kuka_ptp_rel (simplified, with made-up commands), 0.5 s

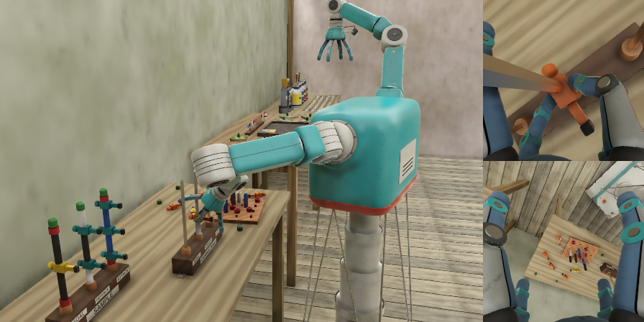R joints -1 144 17 67 141 -116 -91, 316 -479 615, 0 0 -100, 0 100 0, 126, tips 0 -73 123, 72 0 123, 0 72 123, -72 0 123. L joints 60 74 -85 130 -157 63 25, 462 303 140, 67 1 -74, 28 -93 24, 22, tips 0 16 124, 83 0 118, 0 -19 125, -88 0 116. Torso joints 430. Base. Camera -423 1373 728, 53 -80 -28, -84 -55 -2

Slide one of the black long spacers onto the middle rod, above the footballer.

R: PTP_REL {A1 0.03, A2 -0.06, A3 -0.03, A4 0.18, A5 -0.01, A6 0.11, A7 0.08}
L: PTP_REL {A1 12.74, A2 7.73, A3 6.03, A4 4.46, A5 24.34, A6 2.50, A7 -10.92}
L: GRIP(33.7)
L: SET_thumb({thumb_x 0.0, thumb_y 5.9, thumb_z -0.2})
L: SET_index({index_x 10.2, index_y 0.0, index_z -6.4})
L: SET_middle({middle_x 0.0, middle_y -3.0, middle_z -1.4})
L: SET_ring({ring_x -4.3, ring_y 0.0, ring_z -3.4})
